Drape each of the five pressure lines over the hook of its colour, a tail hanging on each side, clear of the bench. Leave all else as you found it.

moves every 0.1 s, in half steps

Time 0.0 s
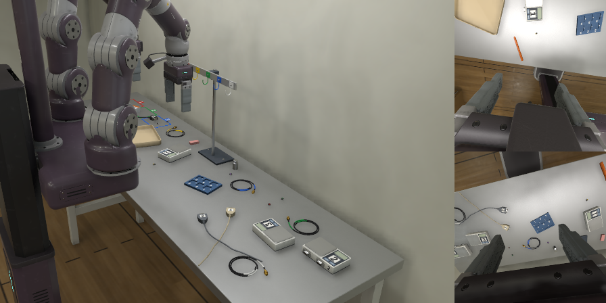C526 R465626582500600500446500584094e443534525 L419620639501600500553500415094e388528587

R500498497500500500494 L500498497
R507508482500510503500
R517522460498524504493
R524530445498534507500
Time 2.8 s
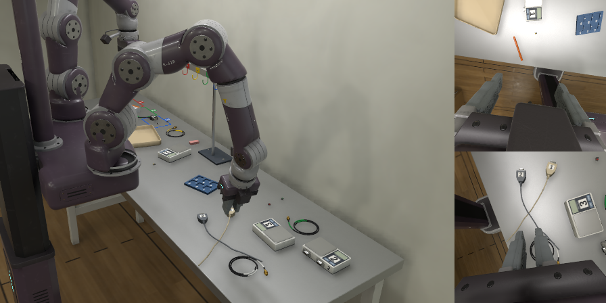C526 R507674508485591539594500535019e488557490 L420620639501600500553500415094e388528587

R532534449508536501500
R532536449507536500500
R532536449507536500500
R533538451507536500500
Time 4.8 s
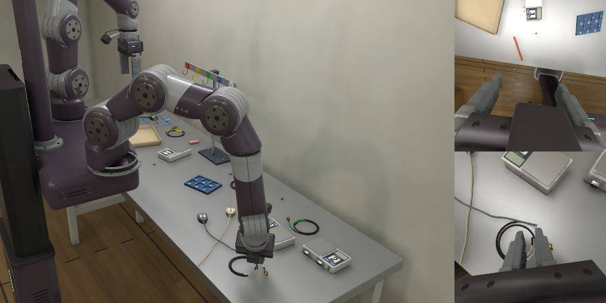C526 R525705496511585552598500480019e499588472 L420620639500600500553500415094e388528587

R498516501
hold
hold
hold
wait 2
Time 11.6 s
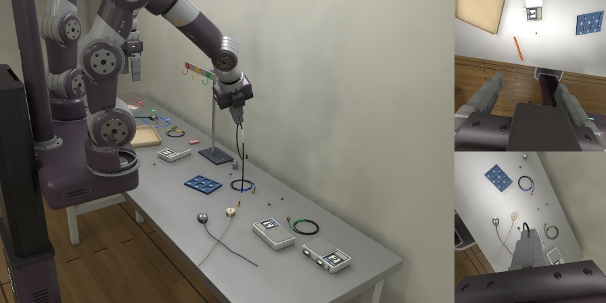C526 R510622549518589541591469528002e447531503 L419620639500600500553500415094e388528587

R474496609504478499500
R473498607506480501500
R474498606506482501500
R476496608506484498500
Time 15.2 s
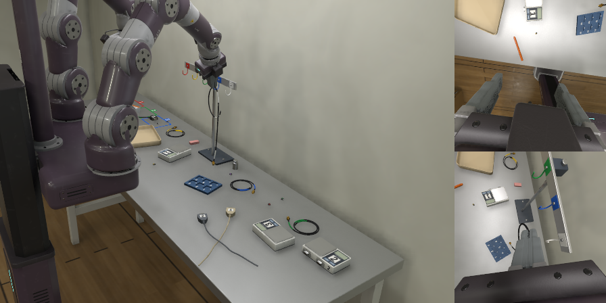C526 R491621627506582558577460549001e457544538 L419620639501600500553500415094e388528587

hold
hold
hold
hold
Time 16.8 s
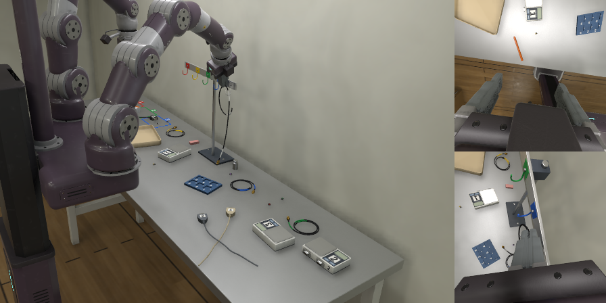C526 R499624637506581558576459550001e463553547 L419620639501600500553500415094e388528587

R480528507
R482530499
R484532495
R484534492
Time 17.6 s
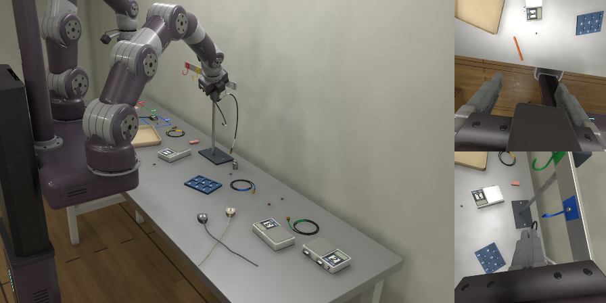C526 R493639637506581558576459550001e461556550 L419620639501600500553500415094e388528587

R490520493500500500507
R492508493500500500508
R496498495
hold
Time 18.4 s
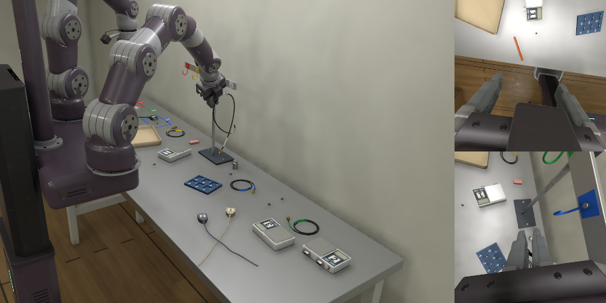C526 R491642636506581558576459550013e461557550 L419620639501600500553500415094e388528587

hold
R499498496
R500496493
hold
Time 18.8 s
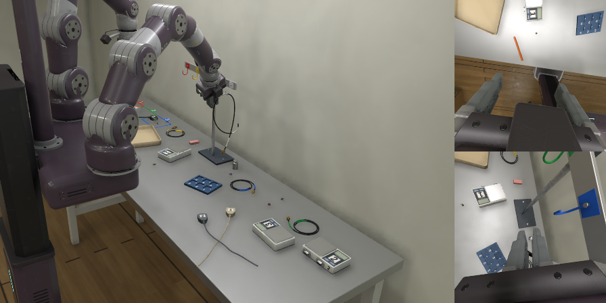C526 R491642636506581558576459550013e461557550 L419620639501600500553500415094e388528587

hold
hold
hold
hold
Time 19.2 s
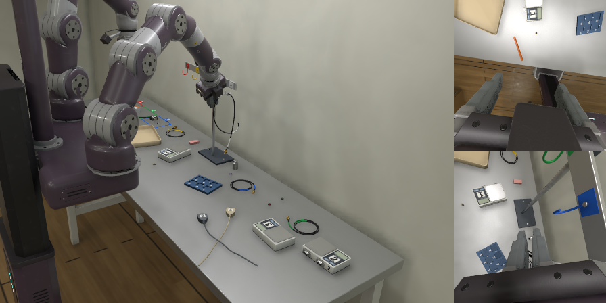C526 R491642636506581558576459550013e461557550 L419620639501600500553500415094e388528587

hold
hold
hold
hold
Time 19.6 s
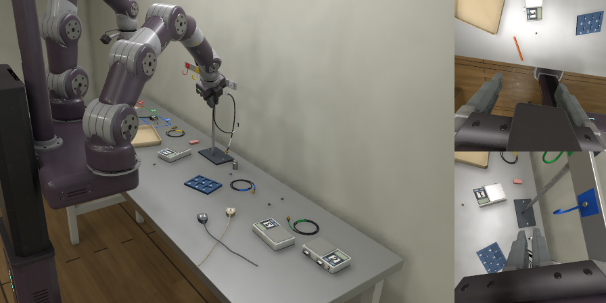C526 R491642636506581558576459550013e461557550 L419620639501600500553500415094e388528587

hold
hold
hold
hold
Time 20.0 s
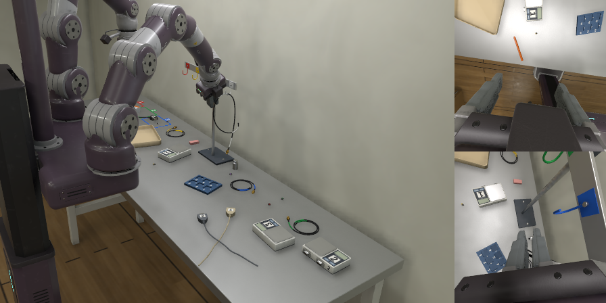C526 R491642636506581558576459550013e461557550 L419620639501600500553500415094e388528587

hold
hold
hold
R490478490
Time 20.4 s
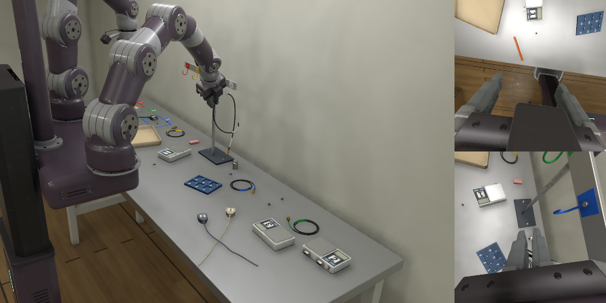C526 R491642636506581558576459550013e461557550 L419620639501600500553500415094e388528587

R478458481
R459456465500502503500
R450472453500506503500
R465508443498516507500
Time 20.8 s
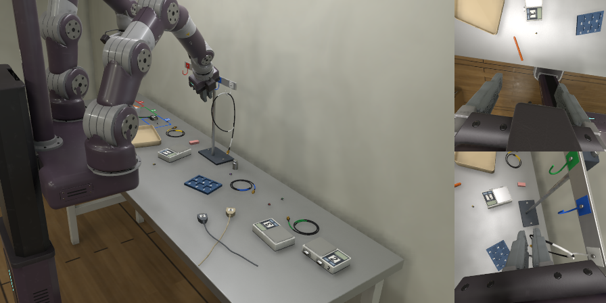C526 R484634629507581558578459548013e455548543 L419620639501600500553500415094e388528587

R486546441498528511503
R501566442501532514500
R507570442501532514500
R513568448501532514500
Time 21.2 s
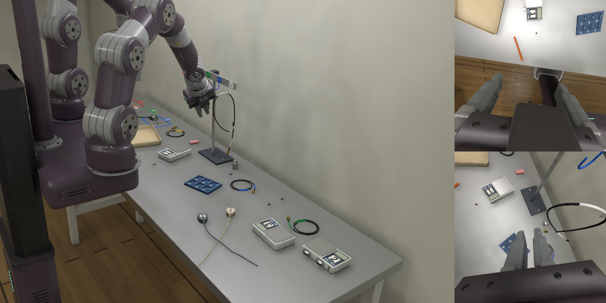C526 R484646617512582556590467529016e455551539 L420620639501600500553500415094e388528587

R520568453501532514500
R532568459501534512500
R541568467503534510503
R549564476506532511500
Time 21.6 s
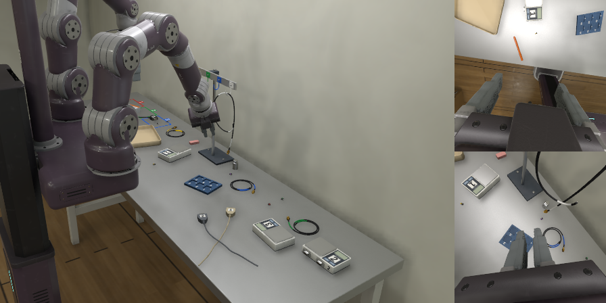C526 R490662609517583553597477505017e457562538 L419620639501600500553500415094e388528587

R557560483507532512500
R560558487506534511500
R560556487507534510500
R561554485509534508500
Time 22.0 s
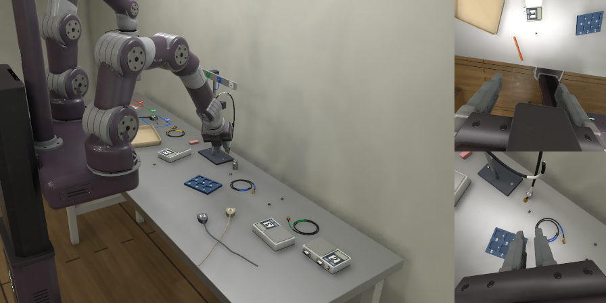C526 R503675606522582552597486480019e464575539 L420620639501600500553500415094e388528587

R561552482509534508500
R561552475509532508500
R559552469510532507500
R555550464512534506500
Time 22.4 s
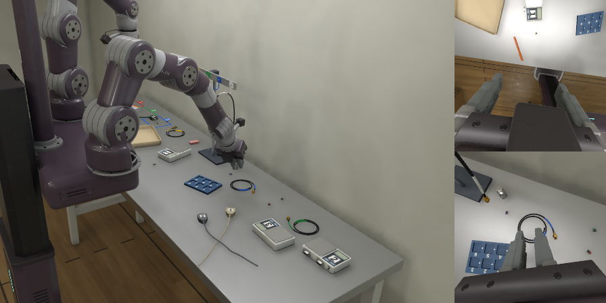C526 R516688602529581551590495457019e469588537 L419620639501600500553500415094e388528587

R549546461511532504500
R529526476507520502500
R510506490
hold
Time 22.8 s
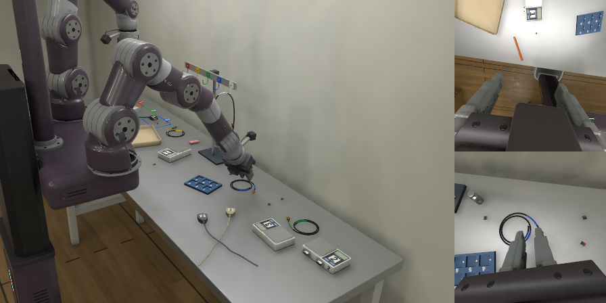C526 R523694597534580550582500443019e470597534 L420620639501600500553500415094e388528587

hold
hold
R500498500
R506508511500502500500
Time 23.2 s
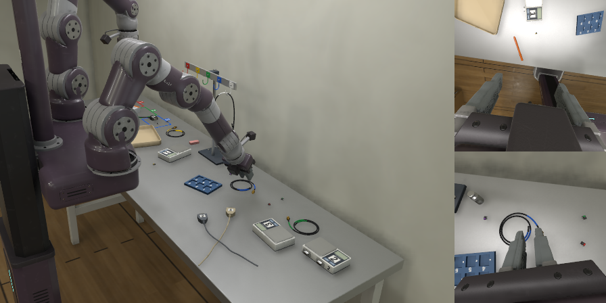C526 R523694597534580550582500443019e470597534 L419620639501600500553500415094e388528587

R511522529500506500500
R514534539500506500500
R515538536500506500500
R511534524
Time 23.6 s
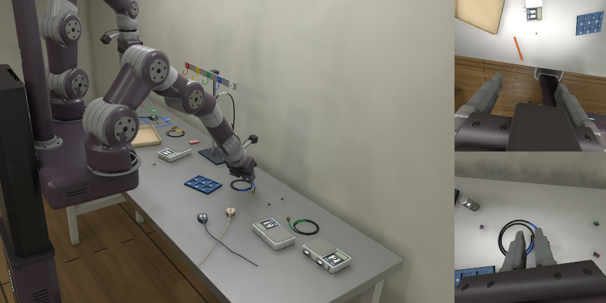C526 R526701604536580548580500440019e473604541 L420620639501600500553500415094e388528587

R503530510502504499500
R501522502502502499500
R499510498
hold
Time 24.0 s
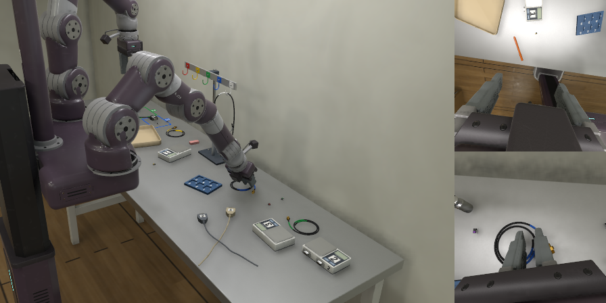C526 R527706606537580548579500439019e474610542 L419620639501600500553500415094e388528587

hold
hold
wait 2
R499500496500502500500
R499502496
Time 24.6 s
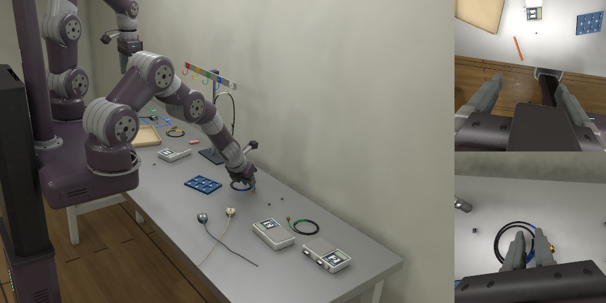C526 R527707606537580548579500438019e473610542 L419620639501600500553500415094e388528587

R499504496500502500500
R500506497
R499506498
R499506498
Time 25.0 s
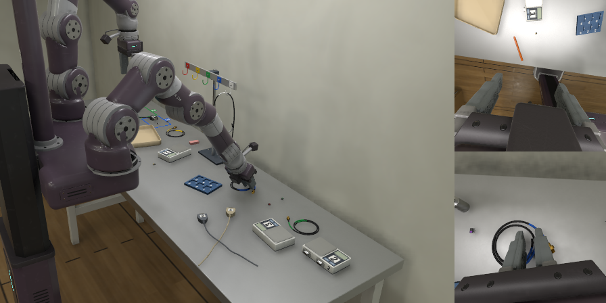C526 R527708606538580547578500438019e473611542 L419620639501600500553500415094e388528587

R499506498
R499506498
R499506498
R499498498
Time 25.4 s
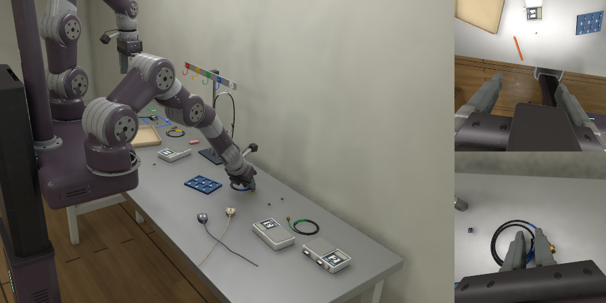C526 R527709606538579547578500438019e473613542 L419620639501600500553500415094e388528587

hold
hold
hold
hold
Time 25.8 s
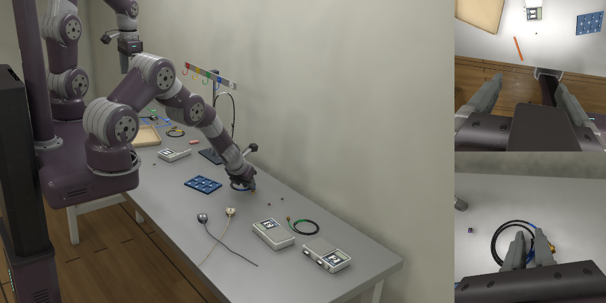C526 R527709606538580547578500438019e473613542 L420620639501600500553500415094e388528587

hold
R498496497
R495496496500500500497
R485496496500504500500
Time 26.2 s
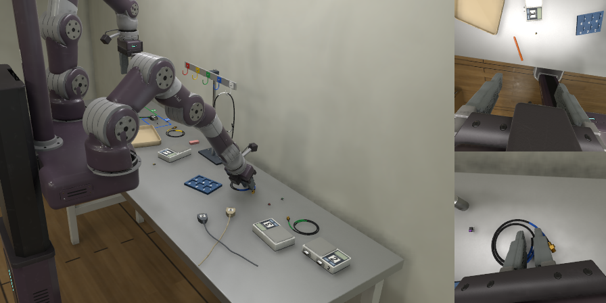C526 R526709605538580547578500437016e473612542 L420620639501600500553500415094e388528587

R476498498
R491498502500490500500
R515498506500474500500
R520498513500464500500
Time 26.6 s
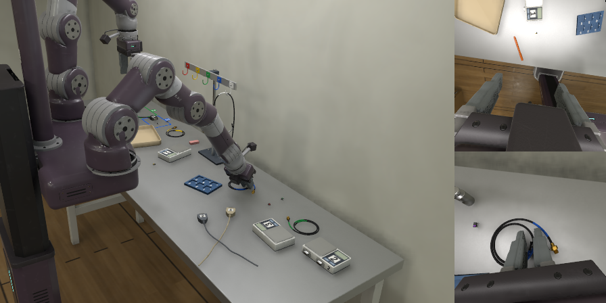C526 R526709607532580551585500447016e474612542 L419620639501600500553500415094e388528587

R513498518500462500500
R505498516500462500500
R500498513500466500484
R501498504500480500500
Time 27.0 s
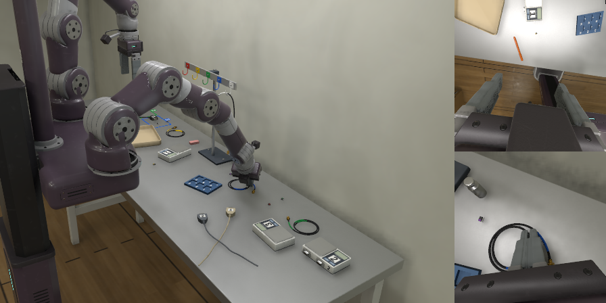C526 R527709611518580557595499470001e483610545 L420620639501600500553500415094e388528587

R503498498
hold
hold
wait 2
R496472498
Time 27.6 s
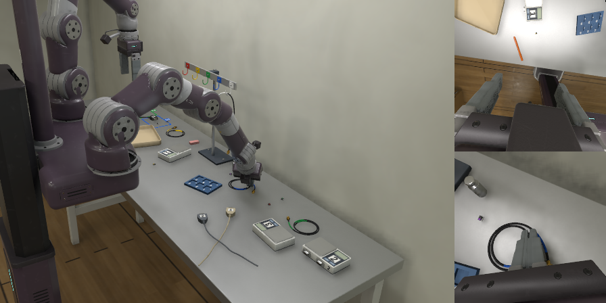C526 R528709610518580557596500471001e484610545 L419620639501600500553500415094e388528587

R493442498
R490416497500498500500
R488402494500496500500
R493394488499492498500
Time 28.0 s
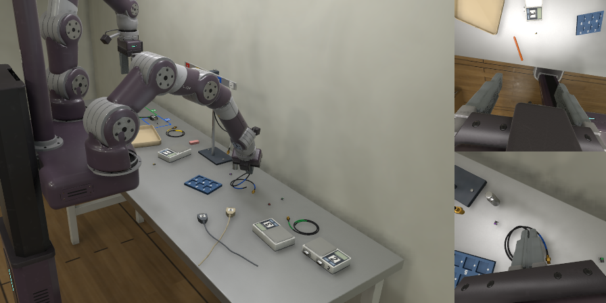C526 R526693610517580557596499472001e483595544 L419620639500600500553500415094e388528587

R497394480496488495500
R501396474495484494500
R503396470494480492500
R502396469494478492500
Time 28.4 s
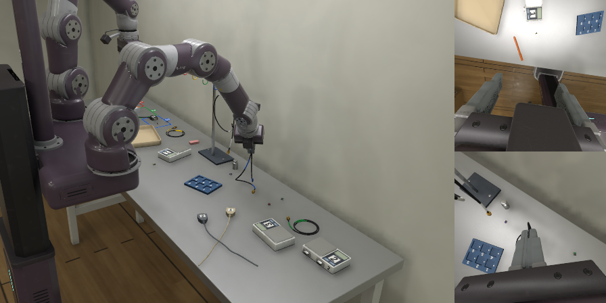C526 R527670605515581557598493483001e481575539 L420620639500600500553500415094e388528587

R499396468494478492500
R493396468494478492500
R488398467494478492500
R477400465494480489500
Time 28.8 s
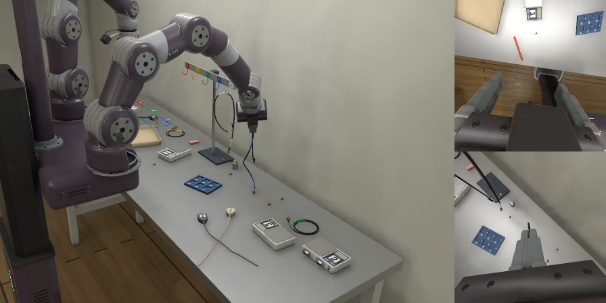C526 R526648599512582556599486499001e476558531 L419620639500600500553500415094e388528587

R466402468494480489500
R450410483496478491500
R437420499496476491500
R429436528496478491500
